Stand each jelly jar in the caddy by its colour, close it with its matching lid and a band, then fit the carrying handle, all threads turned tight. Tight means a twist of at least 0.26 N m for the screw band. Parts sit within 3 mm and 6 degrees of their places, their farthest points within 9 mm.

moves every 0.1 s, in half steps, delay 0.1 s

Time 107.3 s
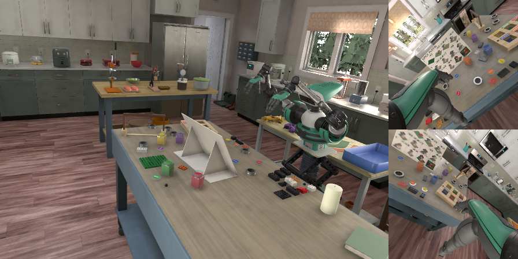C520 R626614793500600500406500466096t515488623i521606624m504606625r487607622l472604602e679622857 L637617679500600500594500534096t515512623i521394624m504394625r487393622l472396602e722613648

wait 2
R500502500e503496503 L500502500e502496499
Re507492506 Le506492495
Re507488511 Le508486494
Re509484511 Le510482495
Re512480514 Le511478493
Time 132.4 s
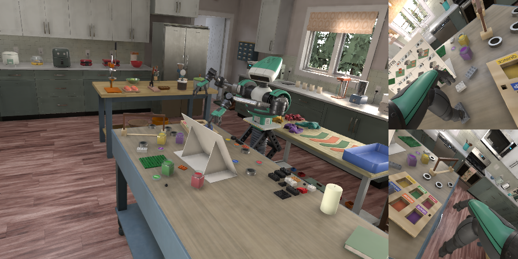C520 R524635823500600500410500457096t515488623i523606624m506606625r490540566l479539560e572619909 L547660705500600500580500560074t515498625i524409625m506409626r490460566l479461559e647615689

L514506386499478501500
L516510387499478501500
L516514390500478500500e519504494
L514518397500480500500e513500496
L510522423499488501500
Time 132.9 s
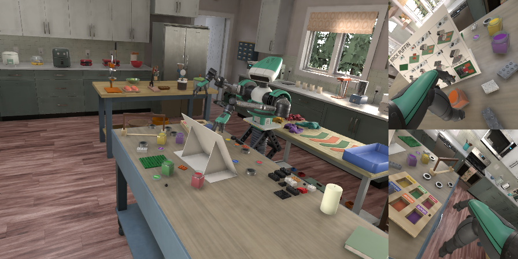C520 R524635823500600500410500457096t515488623i523606624m506606625r490540566l479539560e572619909 L550663680500600500568499573074t515498625i524409625m506409626r490460566l479461559e653617687

L506524451499494501500
L504516478
hold
hold
L500500503
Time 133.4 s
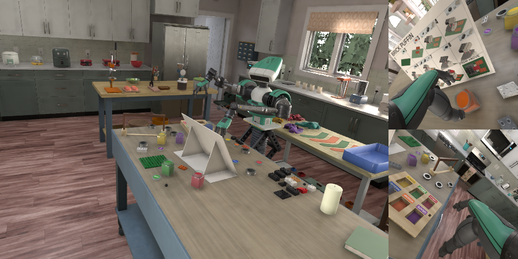C520 R524635823500600500410500457096t515488623i523606624m506606625r490540566l479539560e572619909 L551666670500600500565500576074t515498625i524409625m506409626r490459566l479461559e654618686

hold
hold
L503510503
L505528509
L507544510
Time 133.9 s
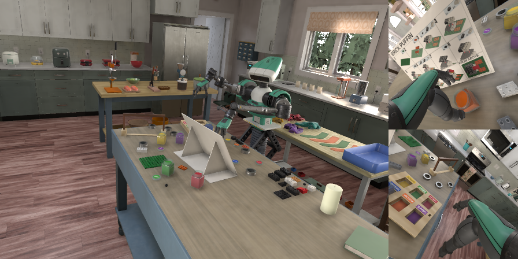C520 R524635823500600500410500457096t515488623i523606624m506606625r490540566l479539560e572619909 L552668671500600500565500576074t515498625i524409625m506409626r490459566l479461559e654618686

L504552507
L501550501t500494500i500506500m500506500
L500540500t500489500i500511500m500512500
L500524500t500489500i500512500m500512500
Lt500490500i500506500m500505500
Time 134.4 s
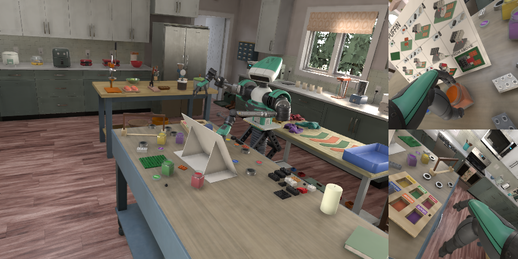C520 R524635823500600500410500457096t515488623i523606624m506606625r490540566l479539560e572619909 L552679672500600500565500576058t515490625i524417626m506417626r490459566l479461559e654622686

Lt500497500i499499500m500500499
Lt501493500i499504500m500504499r500500499
Lt502480497i499512499m500512497r500500497l500499498
Lt503468492i499519497m500518495l501500497
Lt503466491i499518497m499518495r500500497l501500497
Lt503464490i498520496m499520495r500500497l501499498
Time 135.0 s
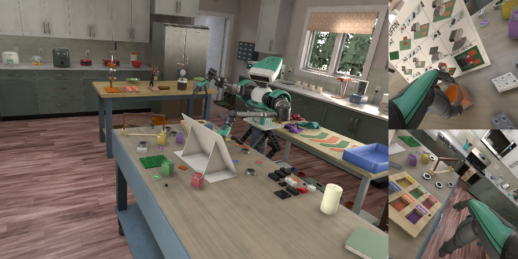C520 R524635823500600500410500457096t515488623i523606624m506606625r490540566l479539560e572619909 L552680672500600500565500576050t515486624i524421626m507421625r490460564l479461557e654623686

Lr500500497l500500498
R498498515500504500500 L498486504t502465490r500500497l500500498
R494496538500508500500 L498466513500502500500t502466491m500519495r500500497l500500498
R489494570500514500500 L493444537500506500500t502469493i499517497m500517496l500499498
R486494597500520500500 L489432570500512500500t501472494i499515498m500515497r500499497l500499498e487472504
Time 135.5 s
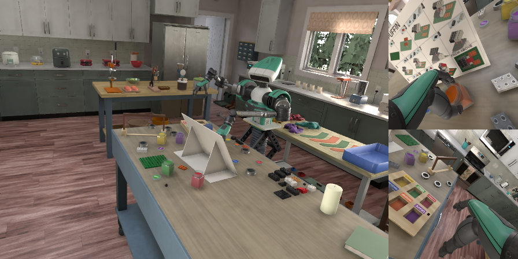C520 R523634826500600500409500459096t515488623i523606624m506606625r490540566l479539560e574619911 L552678673500600500566500575050t515486625i524421625m506421625r490460560l479461554e654622686

R484514607500522500500 L484428594500514500500t501475495i499513498m499513497
R486548597500524500500 L483432603500516500500t501479496i499512498m499512497l500499499
R489566573501522499500 L483434600500516500500t501481497i499511499m499511498r499499499l500499499
R492560551501516499500 L482438598500516500500t501482497i499510499
R496540528501510501500 L482440598500514500500t501476496i499512498m500513497r499499499e463470516
